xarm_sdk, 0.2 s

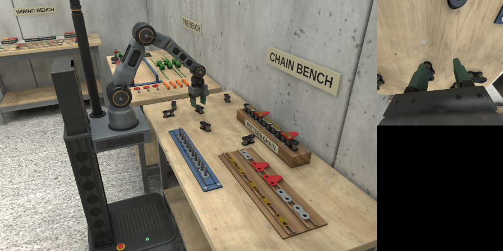R 478 12 96, 0 -1 -100, -96 -28 0, 54. Base. Camera -35 -1404 770, 27 84 -47, 95 -32 -4
arm.set_servo_cartesian([477.7, 12.4, 95.6, 179.8, -0.3, -74.0])
arm.set_gripper_position(491)
base.move(0.0, 0.0, 0.0)

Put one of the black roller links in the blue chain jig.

arm.set_servo_cartesian([494.9, 61.8, 94.5, 180.1, 0.1, -72.5])
